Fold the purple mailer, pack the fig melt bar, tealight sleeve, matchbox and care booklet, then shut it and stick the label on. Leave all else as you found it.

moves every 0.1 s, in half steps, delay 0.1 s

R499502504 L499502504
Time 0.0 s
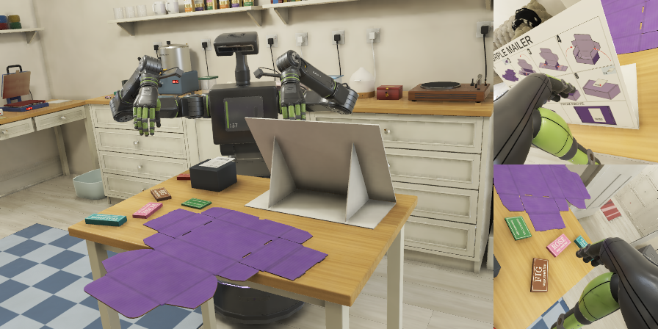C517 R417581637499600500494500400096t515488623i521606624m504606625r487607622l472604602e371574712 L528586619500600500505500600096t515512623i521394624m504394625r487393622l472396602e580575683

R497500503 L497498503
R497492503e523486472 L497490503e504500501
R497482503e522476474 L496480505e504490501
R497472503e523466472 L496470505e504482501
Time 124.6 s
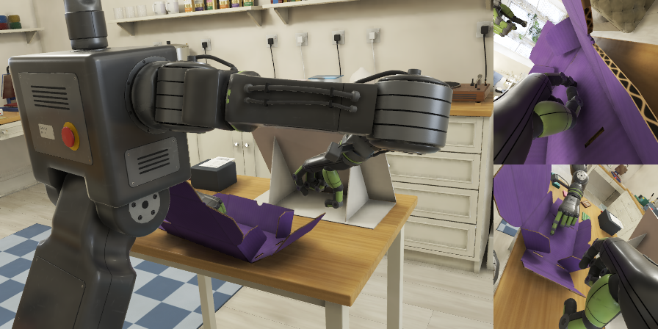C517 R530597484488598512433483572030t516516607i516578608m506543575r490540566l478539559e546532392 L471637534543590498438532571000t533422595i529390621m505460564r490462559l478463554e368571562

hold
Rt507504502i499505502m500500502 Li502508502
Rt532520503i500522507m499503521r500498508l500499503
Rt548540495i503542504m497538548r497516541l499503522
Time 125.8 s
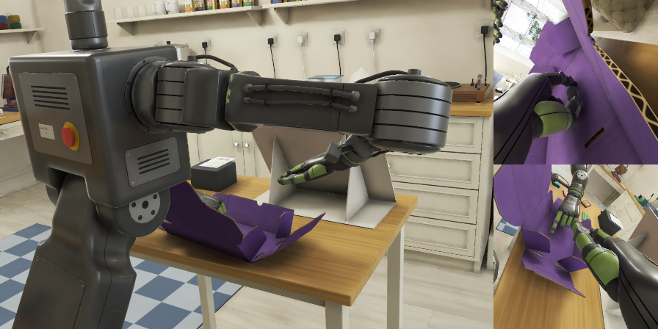C517 R529597484488598513433483572023t561600576i527638602m504639614r483634607l458620588e546532392 L471637534543590498438532571000t533422595i529390621m505460564r490462559l478463554e369571562

Rt477483512m501431439r505423447l519424469 Li501509503
Rt482489507r503467443l511453451
R500498500t490496501i500493504
Rt498498500i500494503m500501495 Li501508503
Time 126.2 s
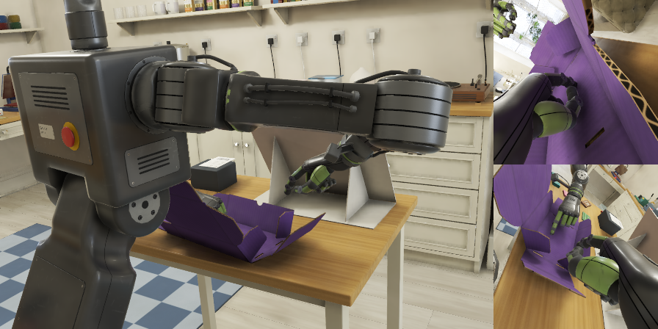C517 R529597484488598513433483572000t536581594i529616618m505539569r490537568l476536568e546532392 L471636534543590498438532571000t533422595i529391622m505460564r490462559l478463554e368571562

Rt500498500r500500497l501501496
R495502503497500500500t500498500 L496492502
R491506508 L496466502i501507502e502466523
R487508512497498500500 L498448512501496508500i501507502
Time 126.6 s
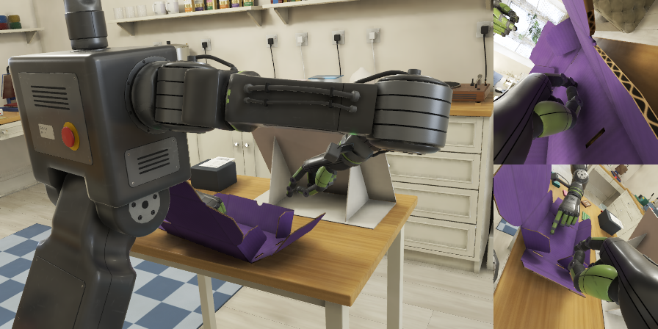C517 R529597484488599512433483572000t533579595i529610621m505540564r490537559l478537555e546532392 L471636534543590498438531572000t533422595i529393623m505460564r490462559l478463554e368570562

R484510513494498500500 L501442524494490513500i500497499
R481512516493498499500e514498530 L502450538490484518500i499493498
R479512519492498501500e514502533 L504458548486480522500i499493497
R479512522493498502500e513508534 L504464551484478526500i499496498
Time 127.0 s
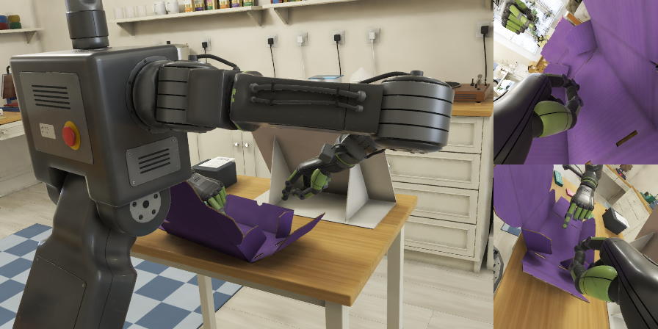C517 R526600487488599508432486572000t533578594i529610621m505540564r490537558l478537554e549532397 L471625539535594498430528566000t533422595i530394623m505460564r490462559l478463554e369561567

R478514520493498502500e513504537 L506468549484476526500
R478516520493498499500e512506539 L507472545484476526500
R479516522493498499500e511510540 L506474539484478526500
R478516520492498501500 L505476538485478524500
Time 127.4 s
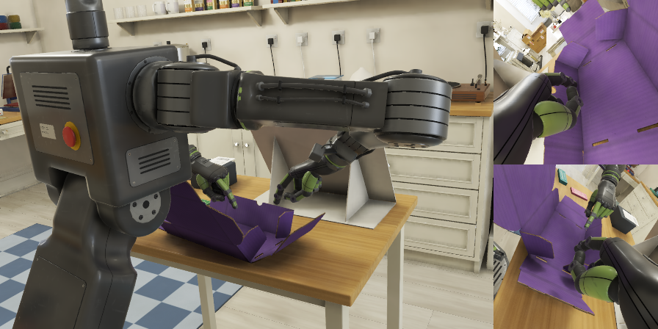C517 R522603492487599502431489572000t533578594i529610621m505540564r490537558l478537554e551534405 L472619550517598490415520550000t533422595i529391621m505460564r490462559l478463554e372556571

R478514520492498501500 L504480535485476524500
R478514520493498502500 L504480529485476524500
R478516520493498502500 L504482527485478524500
R478516520493498499500 L504486527485478524500
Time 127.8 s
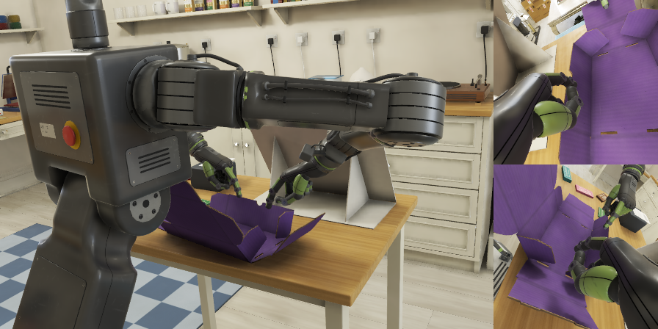C517 R518607497486599496430493571000t533578594i529610621m505540564r490537558l478537554e553536414 L472614558501598480406508532000t533422595i529391621m505460564r490462559l478463554e377553573

R478516523493498499500 L503488524485476524500
R478514523493498502500 L500490521484476526500
R478516520492498501500 L499494520484476526500
R478516520493498499500e501504545 L499496517485478524500
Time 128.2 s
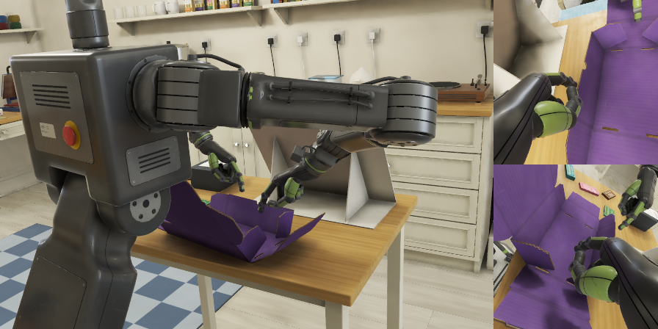C517 R513611502485598490429497570000t533578594i529610621m505540564r490537558l478537554e554538423 L473612563488594468401492515000t533422595i529391621m505460564r490462559l478463554e382551575

R478516520494498500500e500502547 L497498516485478524500
R478514520493498502500e497508547 L494500513485478524500
R478514520492498501500 L494502513485478524500
R478516520492498501500 L491506514485478524500
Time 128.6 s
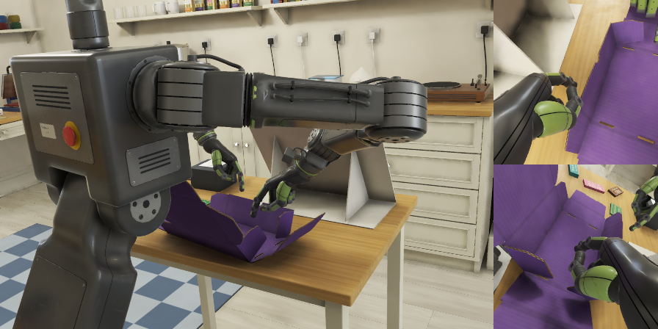C517 R508615506485598484428500569000t533578594i529610621m505540564r490537558l478537554e554539432 L472611566478586454403475500000t533422595i529391621m505460564r490462559l478463554e386550576

R479516522492498501500 L488508511484476526500
R478516520494498500500 L487510510484478526500
R478516520494498500500 L484514510485478524500
R480516520492498501500 L481516510485478524500e516500500
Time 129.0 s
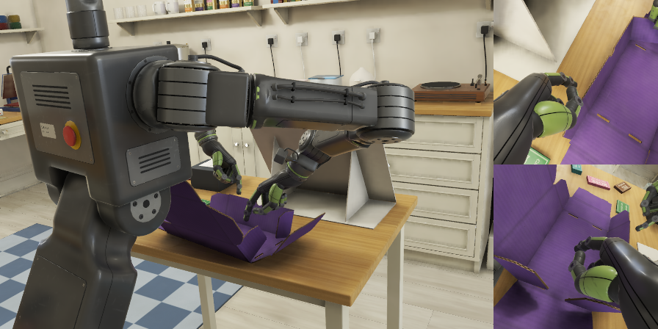C517 R504619511485596477427504568000t533578594i529610621m505540564r490537558l478537554e553542442 L470613568471574439411456488000t533422595i529391621m505460564r490462559l478463554e390550576

R482514519492498501500 L477520509485478524500e514498502
R481512516494498500500 L475522508485478527500e514506499
R483510514494498500500 L472526508485480527500e514512496
R484508513 L474524507486482522500
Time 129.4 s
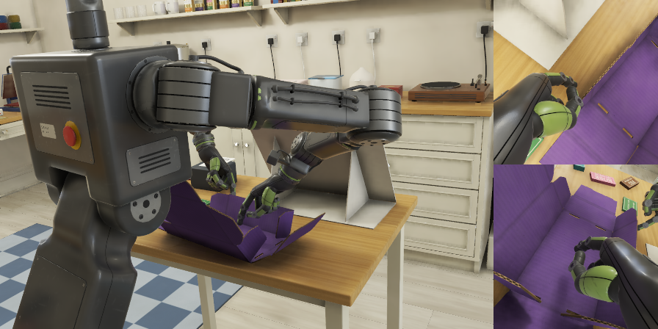C517 R500622515485595472425508566000t533578594i529610621m505540564r490537558l478537554e550544450 L465617570470561426424438480000t533422595i529391621m505460564r490462559l478463554e392550576

R485510511497498500500 L476520506489484519500
R492506506 L483512504494490513500
hold
R501498498500500500500
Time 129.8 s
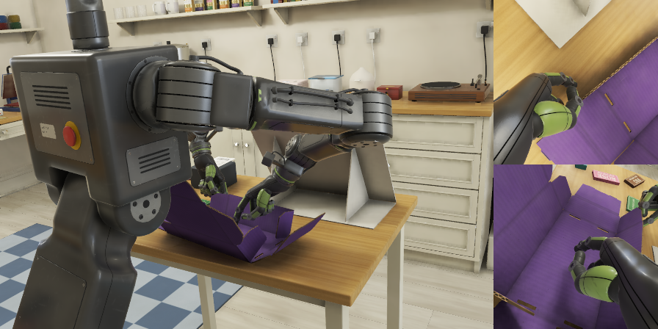C517 R497624518485594469425509565000t533578594i529610621m505540564r490537558l478537554e548546455 L460622572471550418437426478000t533422595i529391621m505460564r490462559l478463554e394552576

hold
hold
R500510497 L500498497
R501528498
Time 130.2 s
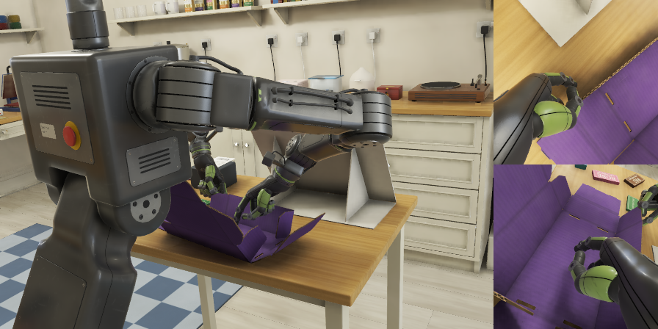C517 R497624518485594469425509565000t533578594i529610621m505540564r490537558l478537554e548546455 L460621572471550418437426478000t533422595i529391621m505460564r490462559l478463554e394552576

R501534498
R500528500
R500524500e492510509
R501524498
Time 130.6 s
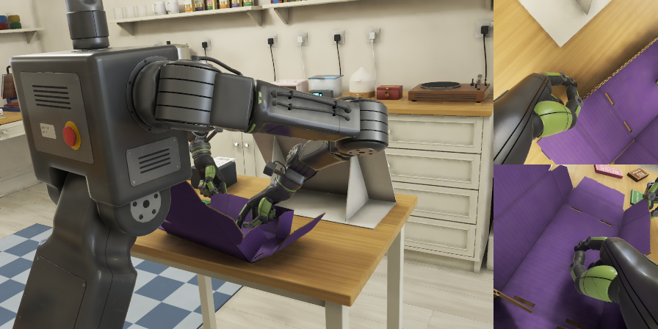C517 R497631518485594468425509565000t533578594i529610621m505540564r490537558l478537554e546550456 L460622572471550418436426478000t533422595i529391621m505460564r490462559l478463554e394552576

R501516498
hold
R498512493
Ri496499501
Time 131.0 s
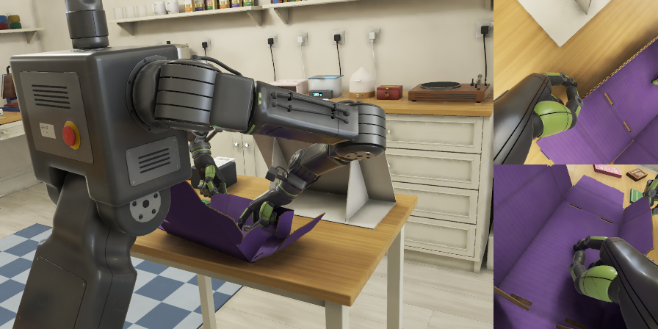C517 R498633519483594470425507565000t533578594i532611621m505540564r490537558l478537554e546552456 L460621572471550418436426478000t533422595i529391621m505460564r490462559l478463554e394552576

hold
R497510495i495498501 L495498506497504495500
L488496514495510488500
R497512495i494498501 L487502512494514482500
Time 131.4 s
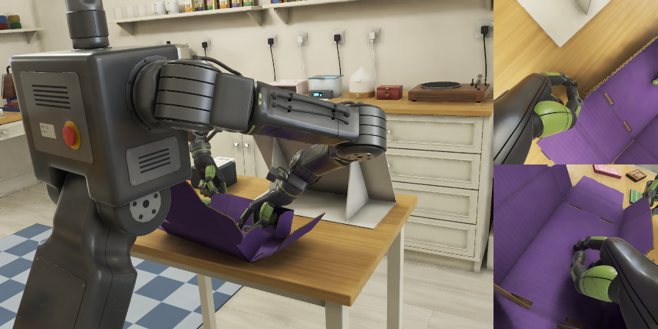C517 R498633518482594470424506565000t533578594i532611621m505540564r490537558l478537554e546552455 L460621572470550418435427479000t533422595i529391621m505460564r490462559l478463554e394553575

Ri494497502 L488506508494518476500
Ri493498502 L491508498494520482500
Ri493498501 L495504491495516496500
Ri493499500 L495494488498512512500
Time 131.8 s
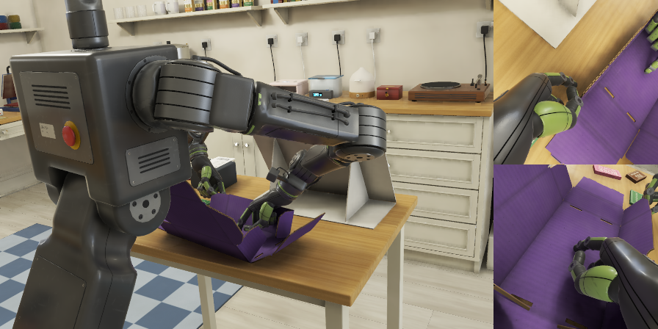C517 R497633518482594471424506565000t533578594i531610622m505540564r490537558l478537554e546552455 L457623574467550420423436491000t533422595i529391621m505460564r490462559l478463554e395556574

Ri493500500 L492486491500506521500
Ri493498501 L483488489495500512500t500501500
L472498487484496491500
L468504486478492476500
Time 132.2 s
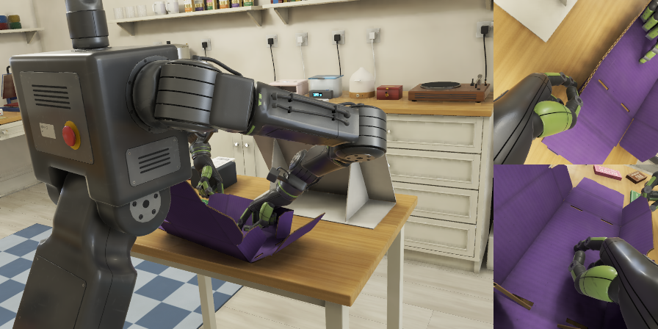C517 R497633518482594471424505565000t533578594i530611621m505540564r490537558l478537554e546552455 L455621572459545421429429497000t533421594i529391621m505460564r490462559l478463554e397555575

Ri493497501 L467504483479492472500
R500512497 L471502478493490474500
Ri493497501 L479500472512484476500
L484500466522482477500e407478492
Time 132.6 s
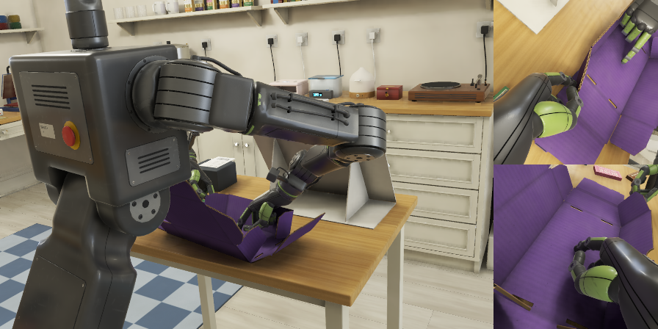C517 R497633518482594471424505565000t533578594i529610621m505540564r490537558l478537554e546552455 L449622568472542413417444499000t533422594i529389621m505460564r490462559l478463554e385559573

L487498463524482478500
L488498464524484478500
Ri493497501 L490500465524486478500i501503501
L496502468525490477500
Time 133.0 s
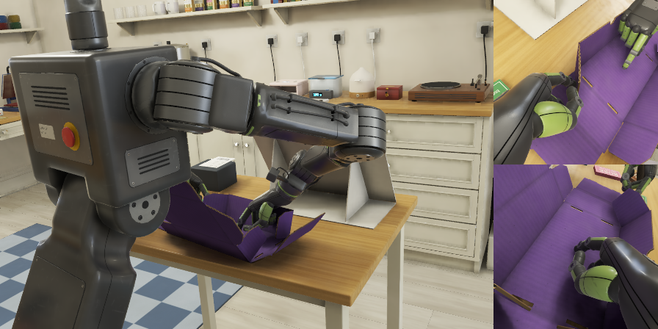C517 R497633518482594471424505565000t533578594i529610621m505540564r490537558l478537554e546553455 L447623561492559420411460480000t533422594i528389621m505460564r490462559l478463554e366554570

L502506470526496475500
L503508471525500474500i501502501
Ri492497501 L503508471525502474500
L512506471524502478500
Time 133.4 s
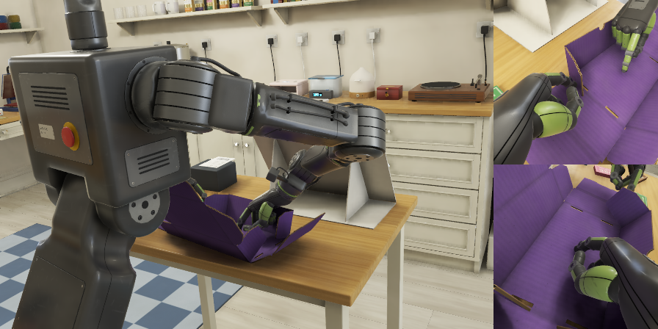C517 R497633518482594471424505565000t533578594i529610621m505540564r490537558l478537554e546553455 L447625555507574433406482470000t533422594i528391621m505460564r490462559l478463554e356551566

L524506465523502482500
L538506467520504485500
L549508476517508489500i501500500
L550510490516512490500
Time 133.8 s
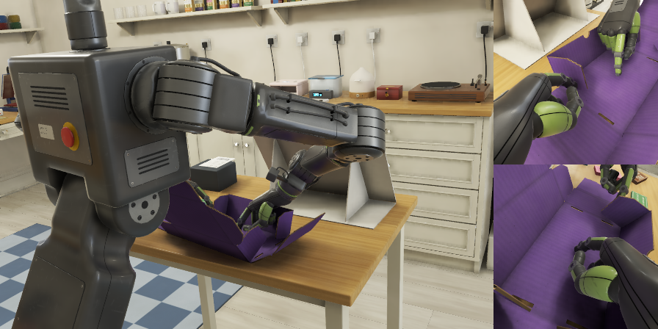C517 R497633518482594471424505565000t533578594i528610621m505540564r490537558l478537554e546553455 L453627549517582446405500470000t533422594i528392622m505460564r490462559l478463554e355553565

L543512499512510492500i501498500
Ri493497501 L527508502509506495500
Li501498499
L502500501i501498499
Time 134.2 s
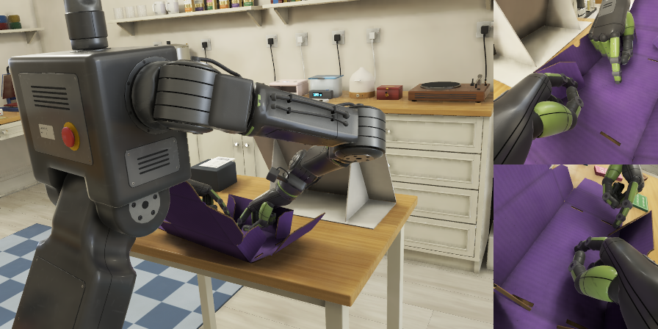C517 R497633518482594471424505564000t533578594i529610621m505540564r490537558l478537554e546553455 L462629548519586453403509477000t533422594i529392622m505460564r490462559l478463554e361558566

hold
Li500498499
Li499497499
hold
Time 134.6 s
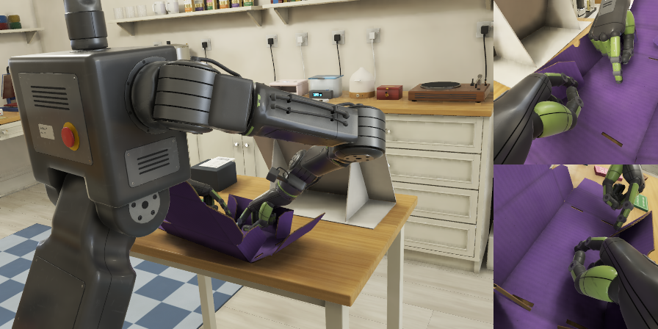C517 R497633518482594471424505564000t533578594i529610621m505540564r490537558l478537554e546553455 L462630549519586453403509478000t533422594i530391622m505460564r490462559l478463554e362558566

Li499498499
hold
Li499498499
Li499499499
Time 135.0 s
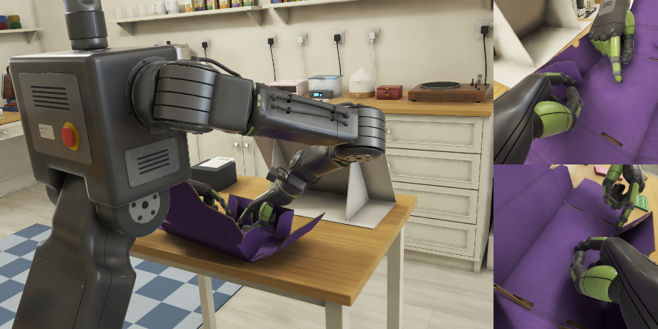C517 R497633518482594471424505564000t533578594i529610621m505540564r490537558l478537554e546553455 L462630549519586453403509478000t533422594i529389621m505460564r490462559l478463554e362558566

Ri494496501
hold
Li499500500
Li500501500
Ri493495502 Li500501501
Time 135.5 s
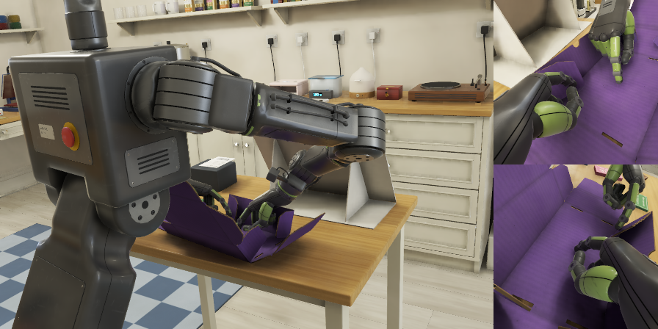C517 R497633518482594470424505565000t533578594i529610621m505540564r490537558l478537554e546553455 L462630549519586453403509478000t533422594i528390621m505460564r490462559l478463554e362558566

Li500501501
hold
L496494499497500500500i500499500
L482476500492496504500
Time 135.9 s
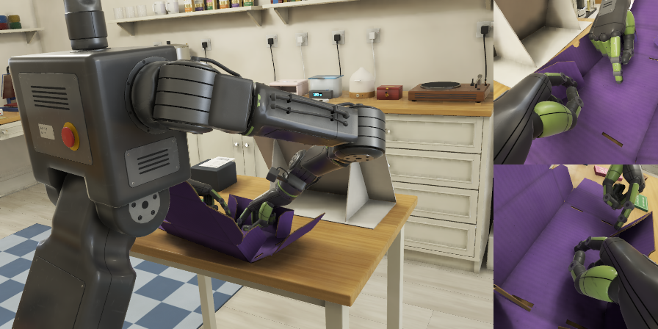C517 R497633518482594471424505565000t533578594i529610621m505540564r490537558l478537554e546553455 L462630549519586453403509478000t533422594i529391622m505460564r490462559l478463554e362558566

L469460506489492507500e472460502
L467452511488490508500
Ri494496502 L469450518486492507500
L477448525486494507500
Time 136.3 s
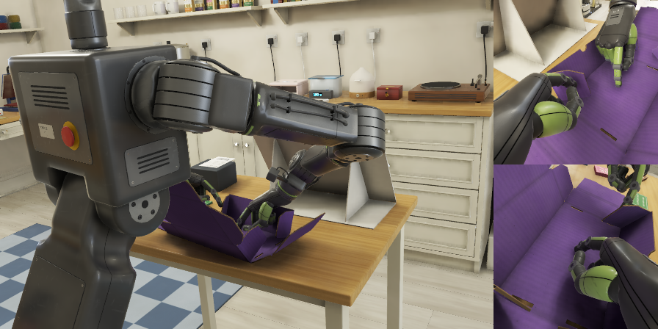C517 R497633518482594470424505565000t533578594i529610621m505540564r490537558l478537554e546553456 L456621551518583447404502471000t533422594i529390622m505460564r490462559l478463554e357551566

L478450526489496507500
L469460518491498508500
L451478506492496509500
L429506488492496509500
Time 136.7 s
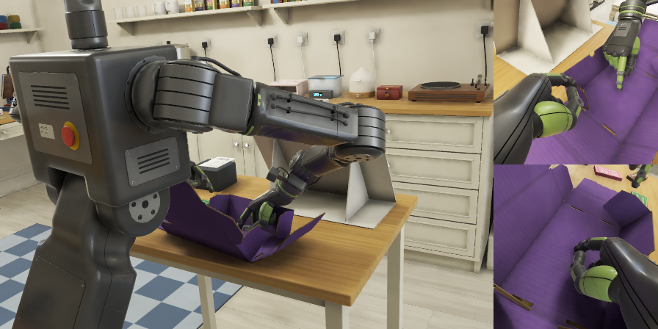C517 R497633518482594471424505565000t533578594i529610622m505540564r490537558l478537554e546553455 L449612555515580441405495468000t533422594i529390622m505460564r490462559l478463554e351545565

L413530474492496509500
L408538470494494510500
Ri493496501 L408538470494494510500
L410538464493494512500
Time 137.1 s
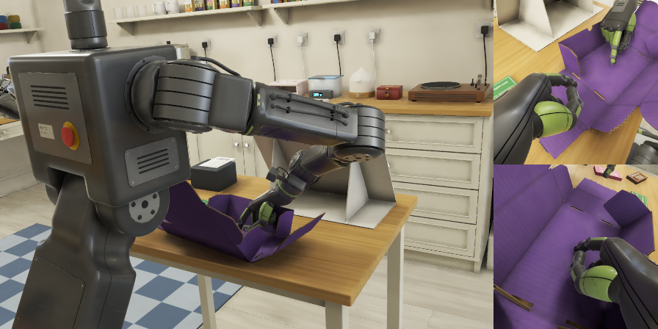C517 R497633518482594471424505565000t533578594i529610622m505540564r490537558l478537554e546553455 L430618550512578438407486465000t533422594i529390622m505460564r490462559l478463554e342538560

L415538458493494512500
L431536452494496510500
L449534449494496510500
L476526451489496509500
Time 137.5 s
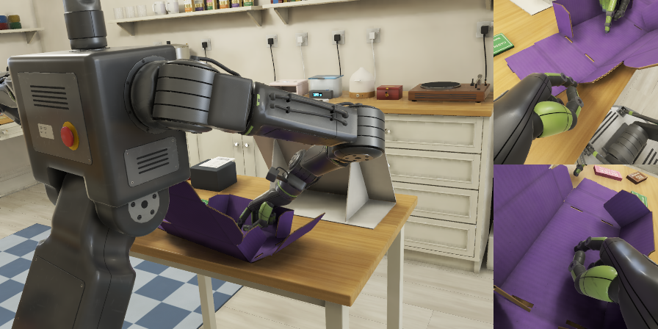C517 R497633518482594471424505565000t533578594i529610621m505540564r490537558l478537554e546553455 L413626540509575435410477462000t533422594i529390622m505460564r490462559l478463554e336531555

L502518457482496506500
L528510466475498505500
L543504476475500502500
L539500494488502493500
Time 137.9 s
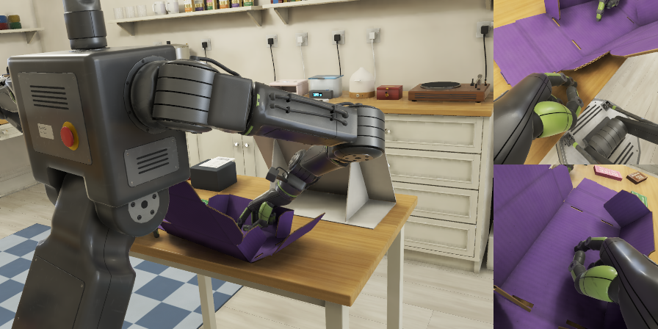C517 R497633518482594471424505565000t533578594i529610621m505540564r490537558l478537554e546553455 L415629531507565424412468464000t533422594i529390622m505460564r490462559l478463554e338536556

L526498506504504483500
L517498514515506476500
L514498517518510476500
L522490521517512480500
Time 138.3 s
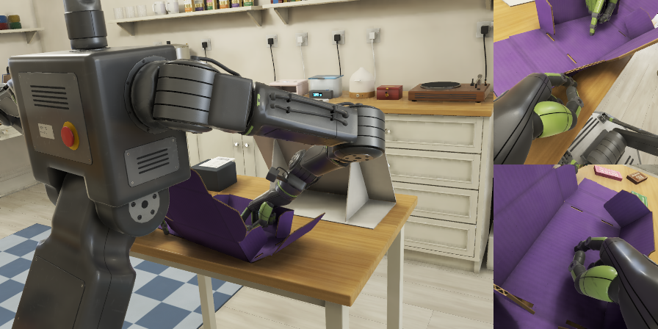C517 R497633518482594471424505565000t533578594i529610621m505540564r490537558l478537554e546553455 L421629533513566426408481467000t533422594i528390622m505460564r490462559l478463554e339540557

L533482523512514486500
L546476520502520494500i501500499
L552476513497524503500e542526528
L558480502492526509500
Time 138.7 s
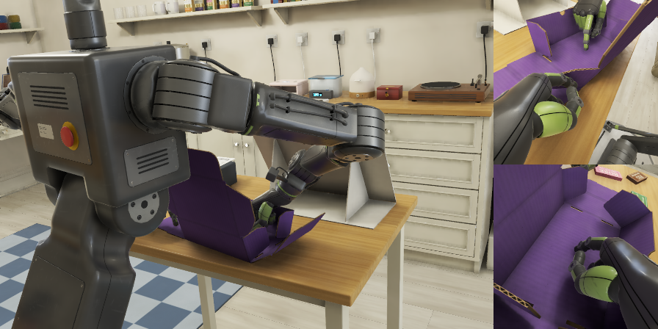C517 R497633518482594471424505565000t533578594i529610621m505540564r490537558l478537554e546553456 L428626537509569428403490478000t533422594i528392622m505460564r490462559l478463554e342543558

Ri494497502 L556486487491524511500
L547496466491518508500i501497499
L533506455495510503500i502496499
R501514496 L519512453496504502500
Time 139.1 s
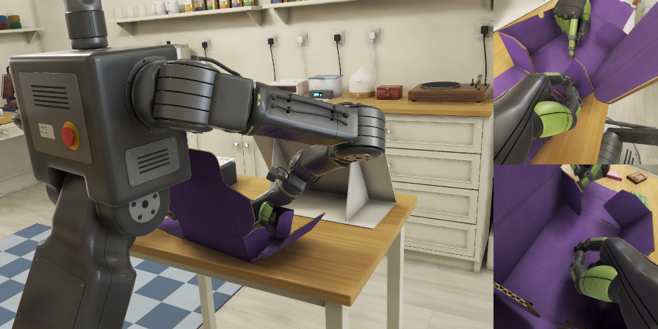C517 R497633518482594471424505565000t533578594i529610622m505540564r490537558l478537554e546552455 L439624534493565424402483494000t533422594i528391621m505460564r490462559l478463554e353550564

Ri493496501 L508512460497500500500i501499500
L501508477
hold
Ri493498500
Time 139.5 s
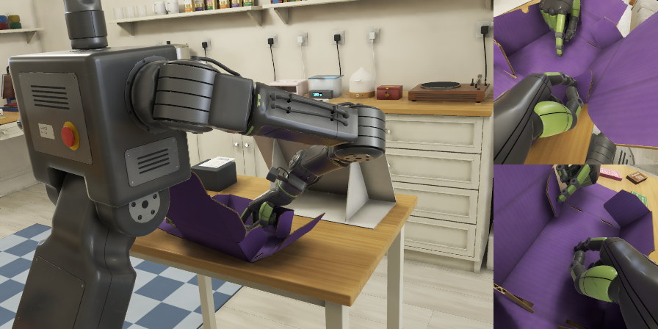C517 R497633518482594471424505565000t533578594i529610622m505540564r490537558l478537554e546553455 L440626527493564423402483495000t533422594i529389621m505460564r490462559l478463554e355554565

Li500501501
Ri493497501
Li500502501
hold
Li499501500
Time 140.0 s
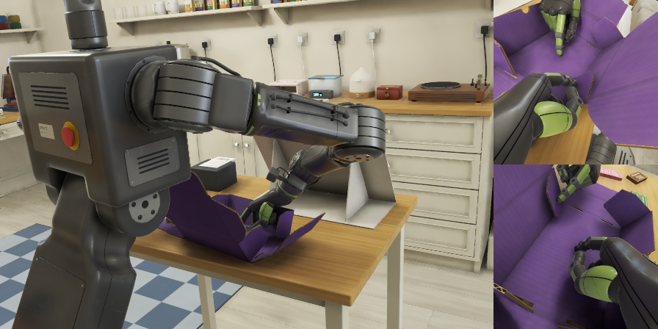C517 R497633518482594471424505565000t533578594i529610621m505540564r490537558l478537554e546553455 L440626527493564423402483495000t533422594i530389621m505460564r490462559l478463554e355554565

Li499500500
hold
Li500501500
L497494503
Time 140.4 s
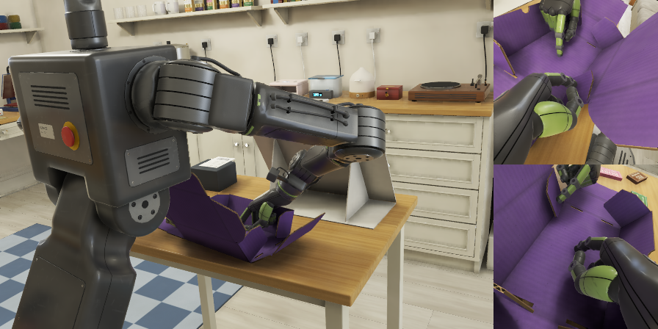C517 R497633518482594471424505565000t533578594i529610621m505540564r490537558l478537554e546553455 L440626527493564423402483495000t533422594i529389621m505460564r490462559l478463554e355554565

Ri492496501 L490478512i500502500
L483462520503500500500
L475456521
L467456517503500500500i499501501
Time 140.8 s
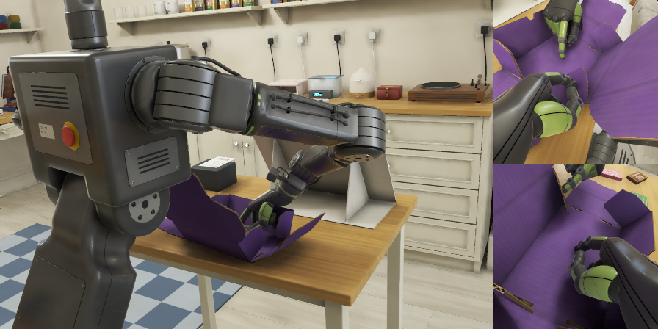C517 R497633518481594471424505565000t533578594i529610621m505540564r490537558l478537554e546553455 L438621530493565424402483494000t533422594i529391621m505460564r490462559l478463554e353550564

L461458512504498498500
L459458502504494498500i500499500
Ri493496502 L461456491504492495500
L466462484504492495500
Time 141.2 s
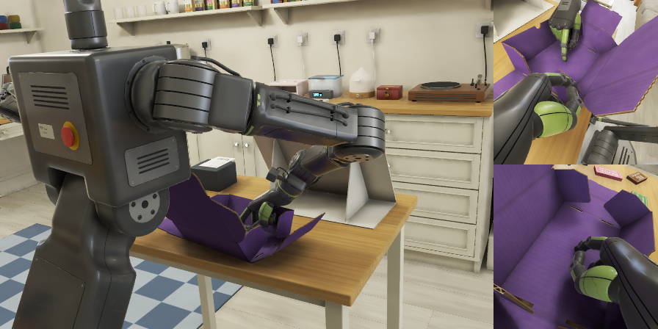C517 R497633518481594471424505565000t533578594i529610621m505540564r490537558l478537554e546553456 L430611532496567426402485491000t533422594i528391622m505460564r490462559l478463554e344541561

L481478489
L495492496500498500500
hold
hold
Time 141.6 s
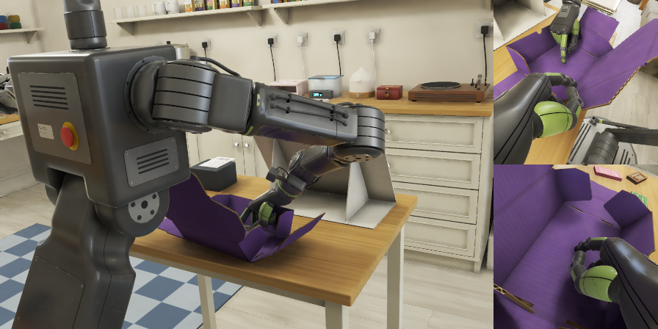C517 R497633518482594471424505565000t533578594i528610622m505540564r490537558l478537554e546553455 L426607531500568427402487487000t533422594i529390621m505460564r490462559l478463554e339533558

hold
hold
L500500500
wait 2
L500500500
Lt500503504m500501501
Lt498520519i498501501m500502516r500500501
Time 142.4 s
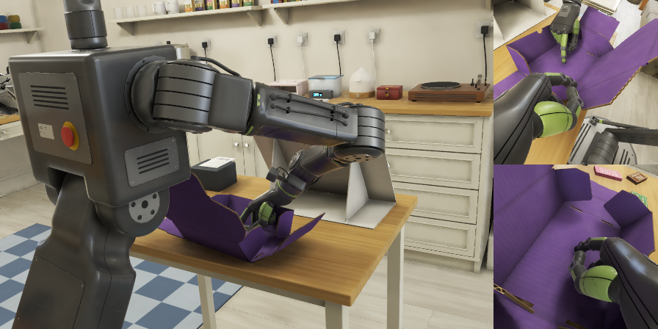C517 R497633518482594471424505565000t533578594i528610622m505540564r490537558l478537554e546553455 L426608531500568427402486487000t533422594i529390621m505460564r490462559l478463554e339534558

Lt493546530i497503503m500484546r500500502l500500501
Lt488570526i496504503m500456557r500499505l500499503
Lt488563512m501436540l501500503
Ri494497501 Lt489545499i498502501m501449515l500499504
